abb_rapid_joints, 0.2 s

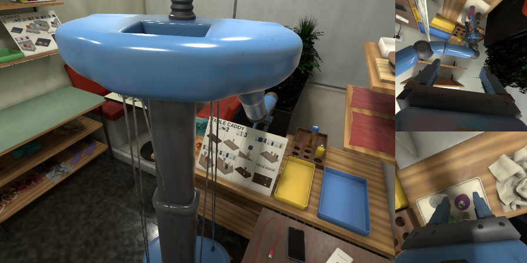R joints 20 37 50 4 -110 11, 533 -362 102, -34 20 -92, 51 86 0, 54. L joints -14 31 109 60 -106 -41, 511 -86 437, -3 -85 -53, 100 -4 0, 94. Torso joints 846. Base. Camera -708 -158 915, 82 12 -56, 16 -99 2
T_ROB_R: MoveAbsJ [19.9,36.7,50.4,4.4,-109.7,11.1], vmax, fine, tool0;
T_ROB_R: g_MoveTo 54.3;
T_ROB_L: MoveAbsJ [-14.4,30.9,108.7,59.9,-106.5,-41.4], vmax, fine, tool0;
T_ROB_L: g_MoveTo 94.0;
Set_torso [845.5];
Set_base [0.0,0.0,0.0];

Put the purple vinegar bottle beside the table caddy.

T_ROB_R: MoveAbsJ [19.7,36.8,49.5,4.3,-108.8,10.7], vmax, fine, tool0;
T_ROB_L: MoveAbsJ [-14.4,30.8,108.8,59.9,-106.5,-41.4], vmax, fine, tool0;
Set_base [0.1,-0.1,0.0];
